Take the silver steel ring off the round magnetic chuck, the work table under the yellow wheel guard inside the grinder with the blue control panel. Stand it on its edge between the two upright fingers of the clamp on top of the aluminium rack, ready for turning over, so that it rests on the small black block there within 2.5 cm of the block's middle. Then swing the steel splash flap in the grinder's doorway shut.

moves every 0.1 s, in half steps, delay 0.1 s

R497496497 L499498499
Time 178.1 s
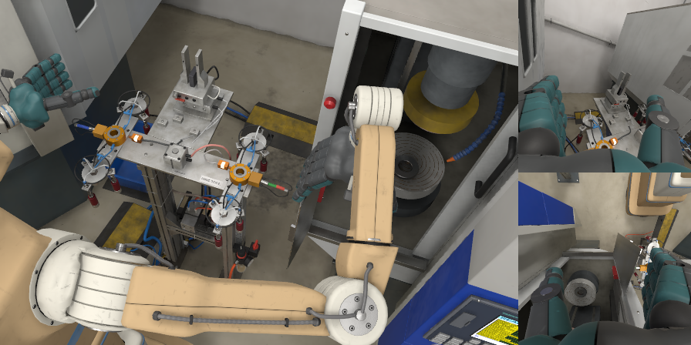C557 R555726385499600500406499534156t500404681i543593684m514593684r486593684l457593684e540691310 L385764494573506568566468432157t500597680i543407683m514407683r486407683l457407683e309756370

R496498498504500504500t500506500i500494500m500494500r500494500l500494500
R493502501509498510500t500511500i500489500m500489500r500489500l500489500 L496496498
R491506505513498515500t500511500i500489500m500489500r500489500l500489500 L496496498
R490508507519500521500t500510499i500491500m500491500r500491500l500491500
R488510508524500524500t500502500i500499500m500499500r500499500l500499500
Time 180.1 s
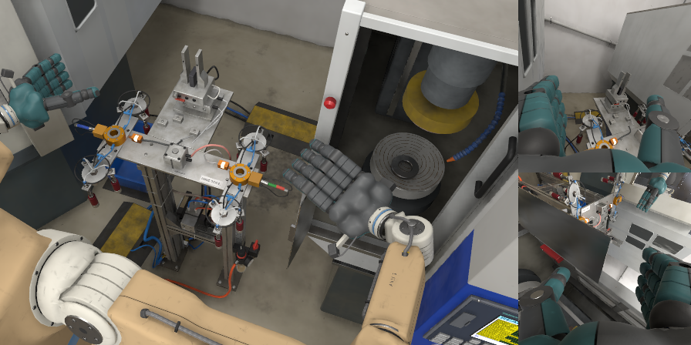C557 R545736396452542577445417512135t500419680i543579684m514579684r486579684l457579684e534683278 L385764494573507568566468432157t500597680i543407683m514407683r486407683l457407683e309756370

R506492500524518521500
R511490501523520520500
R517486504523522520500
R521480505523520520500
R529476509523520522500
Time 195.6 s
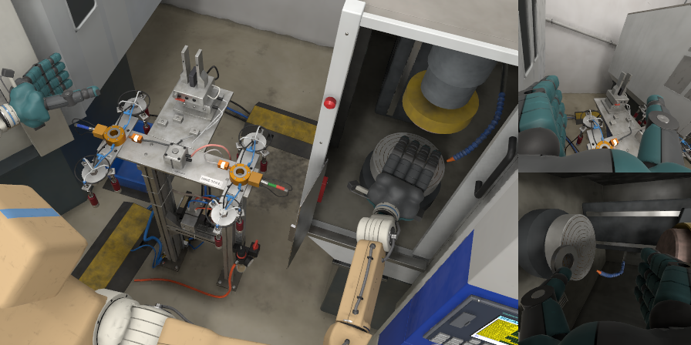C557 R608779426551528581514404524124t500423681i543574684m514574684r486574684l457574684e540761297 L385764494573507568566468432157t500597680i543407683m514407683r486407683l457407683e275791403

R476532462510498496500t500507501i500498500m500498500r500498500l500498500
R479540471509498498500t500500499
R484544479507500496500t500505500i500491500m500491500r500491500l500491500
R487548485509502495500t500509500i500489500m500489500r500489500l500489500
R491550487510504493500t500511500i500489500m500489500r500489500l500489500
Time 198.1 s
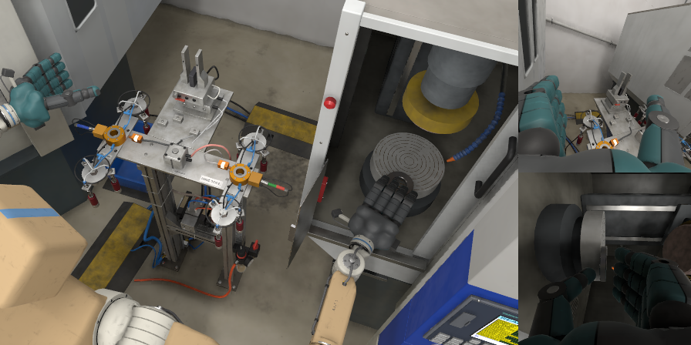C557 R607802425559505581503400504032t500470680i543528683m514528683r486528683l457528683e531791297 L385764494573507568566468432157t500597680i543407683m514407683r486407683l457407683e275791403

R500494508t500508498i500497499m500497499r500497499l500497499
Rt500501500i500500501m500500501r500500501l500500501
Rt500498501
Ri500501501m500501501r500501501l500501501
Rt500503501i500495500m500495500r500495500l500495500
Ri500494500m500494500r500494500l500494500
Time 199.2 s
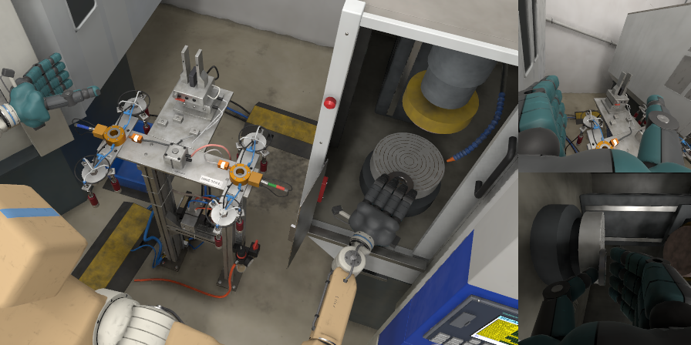C557 R607802427559505581503400504016t500476680i543518684m514518684r486518684l457518684e531792299 L385764494573507568566468432157t500597680i543407683m514407683r486407683l457407683e275791403

Ri500494500m500494500r500494500l500494500
Ri500494500m500494500r500494500l500494500
Ri500494500m500494500r500494500l500494500
Rt500502500i500499500m500499500r500499500l500499500
R497496497t500511496i500497498m500497498r500497498l500497498
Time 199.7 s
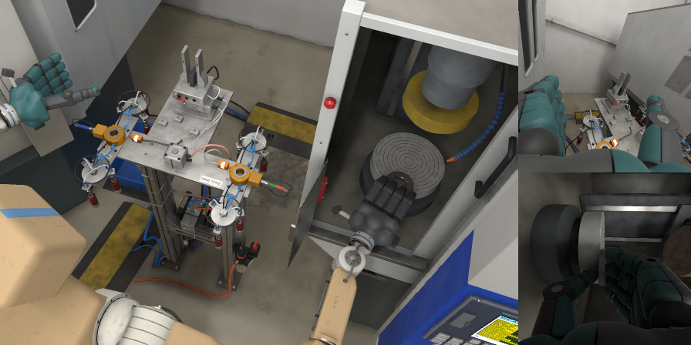C557 R607802427559505581503400504010t500475681i543511684m514511684r486511684l457511684e531792299 L385764494573507568566468432157t500597680i543407683m514407683r486407683l457407683e275791403

Rt500521492i500493496m500494496r500494496l500493496
Rt500527488i500490495m500490495r500490495l500490495
Rt500524489
Rt500524489i500490496m500490496r500490496
R496490493
R492482488503500500500
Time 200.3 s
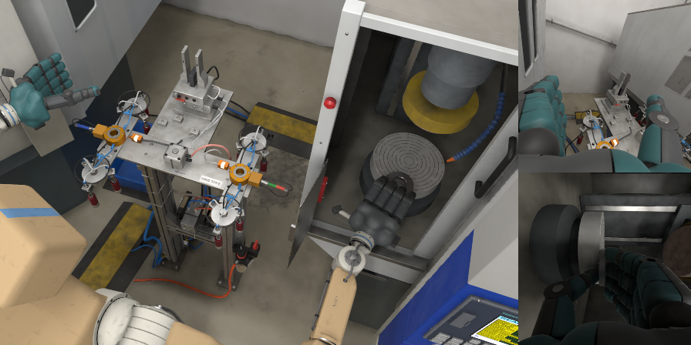C557 R607802427559505581503400504006t500479679i543510683m514510683r486510683l457510683e531792299 L385764494573507568566468432157t500597680i543407683m514407683r486407683l457407683e275791403

R487478477501496499500
R481478464500494500500
R477476456499494501500
R473478452
R475482455t500521491m500488495r500488495
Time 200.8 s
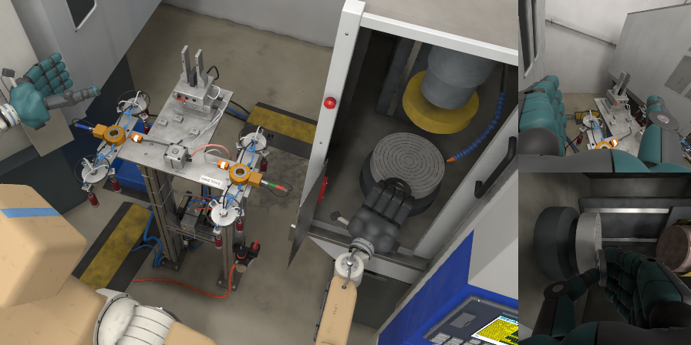C557 R603797419556505583503400504005t500480678i543511683m514511683r486511683l457511683e533778287 L385764494573506568566468432157t500597680i543407683m514407683r486407683l457407683e274790403

R479486462500498500500
R486488475
R494490487
hold
hold
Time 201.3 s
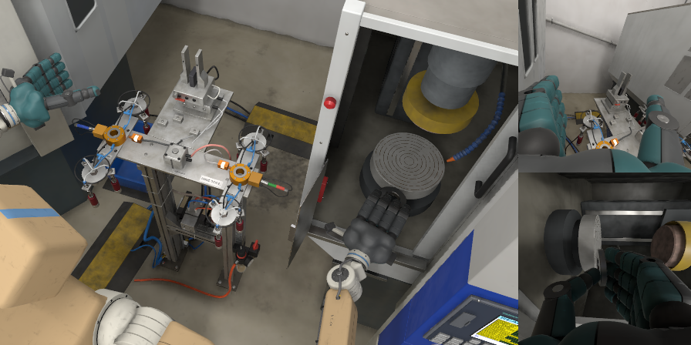C557 R599796413555506583504400505005t500480678i543511683m514511683r486511683l457511683e534769283 L385764494573507568566468432157t500597680i543407683m514407683r486407683l457407683e275791403

hold
R497494497501500499500
R496492493 L497496497t500497500i500503500m500503500r500503500l500503500
R489486475503502497500 L510492491507506502500t500491500i500509500m500509500r500509500l500509500
R477482456503502494500 L526484484512510505500t500488500i500512500m500512500r500512500l500512500
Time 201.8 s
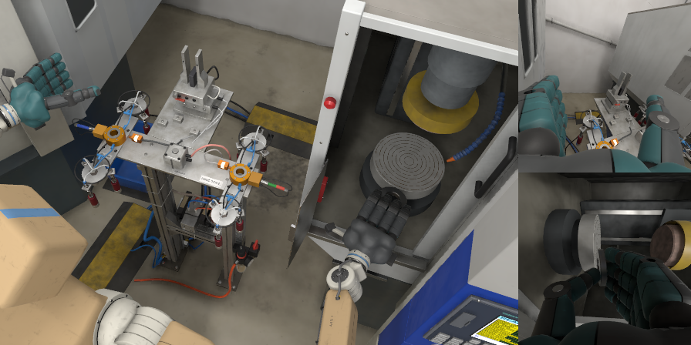C557 R599795411556505583503400504005t500480678i543511683m514511683r486511683l457511683e534766281 L387764494574506567565470430157t500594681i543410684m514410684r486410684l457410684e276792403

R464488439508502490500 L538478479518514508500t500489500i500512500m500512500r500512500l500512500
R453494427513502488500 L549474474522518510500t500490500i500511500m500511500r500511500l500511500
R442500421521500487500 L554474473525520510500t500490499i500511500m500511500r500511500l500511500
R432500419523496487500 L557470473526522508500t500490500i500511500m500511500r500511500l500511500
R428500420523494487500 L555470475526524508500t500490499i500511500m500511500r500511500l500511500
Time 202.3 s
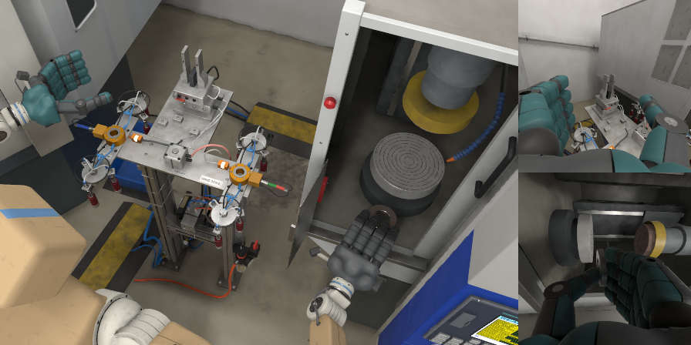C557 R585795392556488582493401491005t500480678i543511683m514511683r486511683l457511683e531753272 L401757487584499554554492416125t500578681i543428684m514428684r486428684l457428684e289802409

R425498425523494490500 L552470477526524508500t500490500i500504500m500504500r500504500l500504500
R423498427520494493500 L549472480526522508500t500491500i500504500m500504500r500504500l500504500
R423498427519492494500t500520492m500487494r500487494 L548472481526524508500t500496500i500503500m500503500r500503500l500503500
R420496429519492494500 L546474483526524508500t500496500
R417494432517492495500 L545474484527524506500i500501500m500501500r500501500l500501500
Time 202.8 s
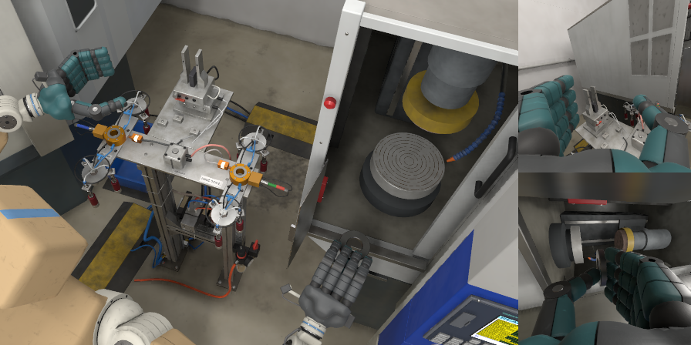C557 R566796374550472582489404475005t500480678i543511683m514511683r486511683l457511683e525756261 L415751482593495535536516408109t500569681i543434684m514434684r486434684l457434684e301806416

R416490436514492498500 L540476485525524504500t500490500i500504500m500504500r500504500l500504500
R413488439514492498500 L536476486527524503500t500499500i500500499m500500499r500500499l500500499
R408486446513490499500 L533476486528524501500t500493500i500504500m500504500r500504500l500504500
R406482455510486499500 L533476486527524503500t500502500i500499500m500499500r500499500l500499500
R401478468507484499500 L532478487528524501500
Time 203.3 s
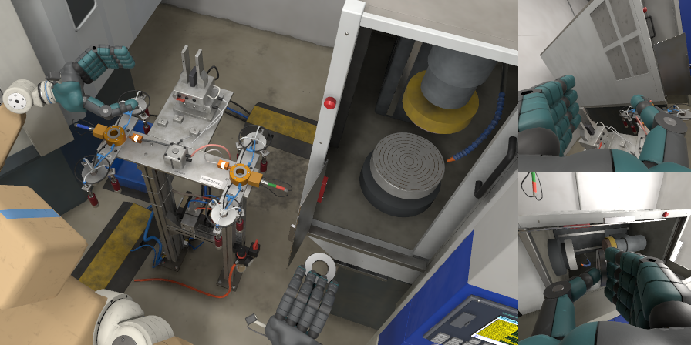C557 R542794358543462582491408463005t500480678i543511683m514511683r486511683l457511683e511760247 L426745477599492511514541410101t500564681i543437683m514437683r486437683l457437683e316805424

R400476482506482500500 L527478489527524500500i500499500m500499500r500499500l500499500
R401470501506480500500 L525478489526524498500
R404468522506476500500 L522478488527524497500
R417470548503474500500 L518480490527524497500
R430470569500474500500 L515478489527524497500
